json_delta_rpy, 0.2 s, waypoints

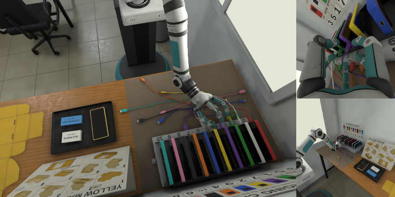R 813 237 924, 90 44 -8, -18 19 -97, 64, tips 0 -39 146, 37 -12 147, 22 30 146, -26 35 142, -37 -12 147. Base. Camera 928 -98 1599, -38 6 -92, 19 98 -2

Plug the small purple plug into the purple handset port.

{"arm": {"position": {"x": -8.7, "y": -7.5, "z": -1.0}, "rotation": {"roll": 0.0, "pitch": 0.0, "yaw": 0.1}, "grip": 0.47, "thumb": {"thumb_x": 0.0, "thumb_y": -0.2, "thumb_z": -0.3}, "index": {"index_x": 0.0, "index_y": 0.1, "index_z": 0.0}, "middle": {"middle_x": 4.2, "middle_y": 5.2, "middle_z": 0.5}, "ring": {"ring_x": -4.6, "ring_y": 6.0, "ring_z": -1.1}, "little": {"little_x": -0.8, "little_y": 0.0, "little_z": -0.3}}, "base": {"forward": 0.1, "left": 0.1, "turn_left": 0.0}}
